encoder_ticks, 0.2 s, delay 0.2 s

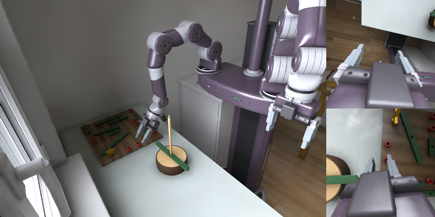R joints 5 49 36 98 0 -39 -19, 487 -223 850, 58 -5 -81, 19 -96 19, 37. L joints 36 0 14 126 0 40 -35, 282 347 1120, 0 0 -100, 0 -100 0, 94. Torso joints 800. Base. Camera 842 544 1529, -47 -71 -52, -81 58 -6
2100,2607,2463,3164,2049,1602,1833,37,2452,2043,2203,3487,2047,2504,1644,94,800,0,0,2048

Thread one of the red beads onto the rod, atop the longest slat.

2129,2648,2495,3128,2048,1484,1990,37,2452,2043,2203,3487,2047,2504,1645,94,800,0,0,2048
